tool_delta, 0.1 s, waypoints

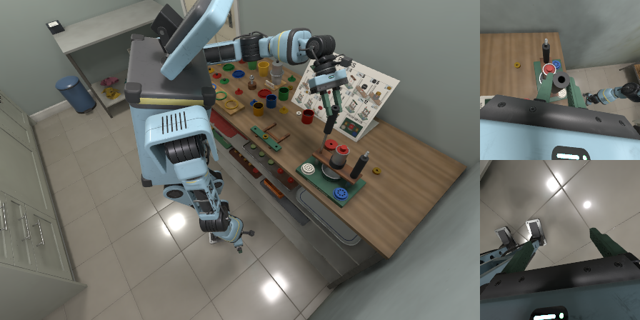R -114 1323 405, 0 100 0, 21 0 -98, 110. L 276 535 589, 22 71 -66, -95 0 -32, 27. Base. Camera 1716, -6 80 60, 100 8 0

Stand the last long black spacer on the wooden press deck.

R500500500500500498500 L491500510501500499495 B500500500
